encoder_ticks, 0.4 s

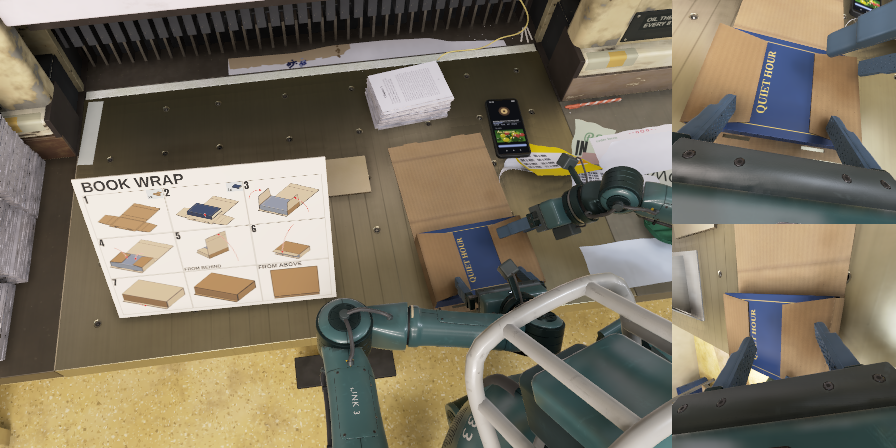R joints 117 94 -122 130 -83 53 39, 376 -279 84, 36 47 -81, -1 -86 -51, 71. L joints 74 -16 -98 106 -152 101 99, 324 -188 55, 69 -24 -68, -33 -94 0, 110. Torso joints 373. Base. Camera 103 246 1038, 42 -21 -88, -48 -87 -2
3376,3119,666,3527,1107,2651,2489,71,2894,1861,932,3256,322,3198,3177,110,373,0,0,2048

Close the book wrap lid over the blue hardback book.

3369,2985,691,3354,1248,2722,2219,78,2887,1866,929,3248,331,3184,3174,110,373,0,0,2048
